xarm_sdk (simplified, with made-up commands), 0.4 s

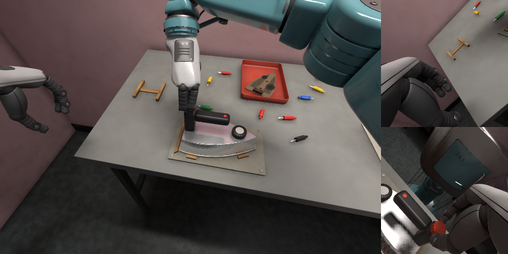R 499 -35 929, 1 0 -100, -99 12 -1, 11, tips 15 28 124, 16 65 125, 6 44 73. L 485 246 940, 0 0 -100, -94 33 0, 38, tips 15 -20 124, 23 -73 125, 6 -73 126. Base. Camera 210 -7 1209, 63 -7 -77, -10 -99 0
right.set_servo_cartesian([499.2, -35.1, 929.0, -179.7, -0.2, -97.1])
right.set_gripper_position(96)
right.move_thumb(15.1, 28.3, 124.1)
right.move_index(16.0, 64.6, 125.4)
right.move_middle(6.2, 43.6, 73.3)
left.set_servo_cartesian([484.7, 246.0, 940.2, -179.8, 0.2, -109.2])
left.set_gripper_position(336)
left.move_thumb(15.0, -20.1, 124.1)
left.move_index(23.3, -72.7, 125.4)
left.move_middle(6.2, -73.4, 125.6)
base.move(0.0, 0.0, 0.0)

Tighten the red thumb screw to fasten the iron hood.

right.set_servo_cartesian([500.4, -36.9, 928.6, -179.4, -0.4, -148.1])
right.set_gripper_position(0)
right.move_thumb(16.4, 43.3, 120.3)
right.move_index(17.1, 49.5, 121.0)
right.move_middle(6.3, 43.7, 69.1)
left.set_servo_cartesian([484.8, 245.4, 940.2, -179.8, 0.3, -109.2])
left.set_gripper_position(338)
left.move_thumb(15.2, -20.2, 124.1)
left.move_middle(5.5, -73.1, 125.6)
base.move(-0.1, -0.1, 0.0)
